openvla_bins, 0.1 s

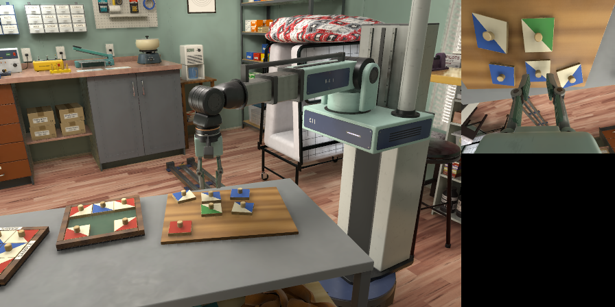R -56 79 994, 3 94 34, -99 6 -9, 31. Base. Camera 475, -3 -94 -34

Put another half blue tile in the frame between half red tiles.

128 130 129 128 128 128 83 128 128 128
